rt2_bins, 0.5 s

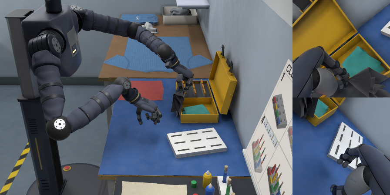R 477 -198 112, 0 1 -100, 98 19 1, 47, tips 15 16 125, 24 78 126, 7 78 126, -10 40 66, -21 39 60. L 642 65 140, -1 0 -100, -100 -3 1, 0, tips 13 -34 124, 23 -45 124, 6 -47 126, -10 -43 56, -22 -42 51. Base. Camera 583 -1496 946, -8 87 -48, 100 8 -1

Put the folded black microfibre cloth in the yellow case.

0 128 128 128 128 128 128 131 128 128 128 128 128 128 128 128 128 128 128 128 128 128 128 163 130 105 128 129 133 255 128 128 128 128 128 128 128 128 128 128 128 128 128 128 128 128 128 128
